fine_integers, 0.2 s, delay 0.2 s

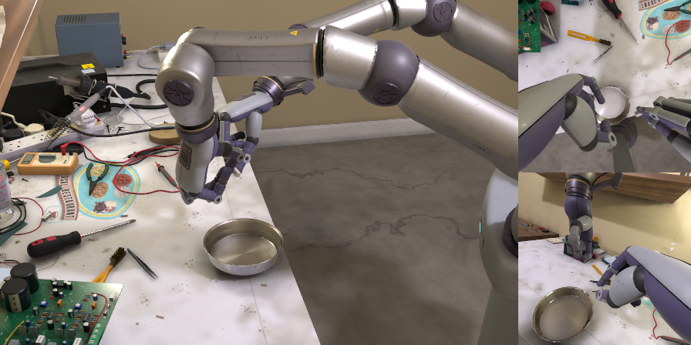R 592 281 162, -8 49 -87, 67 67 31, 0, tips 16 39 137, 23 59 138, 5 34 90, -11 27 71. L 562 365 181, -36 -70 -62, -43 -46 78, 13, tips 17 -27 114, 25 -76 114, 6 -36 97, -11 -30 87. Camera 163 1211 730, 32 -81 -50, -93 -38 1
59207,28065,16160,-9923,-26344,-6451,0,1642,3909,13688,2308,5899,13802,550,3370,8954,-1093,2714,7132,56167,36541,18063,21250,-7110,-1664,1277,1718,-2654,11362,2536,-7567,11397,550,-3596,9704,-1089,-3041,8706

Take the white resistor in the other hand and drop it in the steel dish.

55429,32022,11308,-11121,-26079,-2756,25,1714,4728,13456,2228,5110,13507,550,3263,8354,-1092,2810,7047,54111,44559,18749,22234,-8596,-1489,1311,1705,-2662,11353,2516,-7494,11395,550,-3610,9740,-1092,-3045,8749
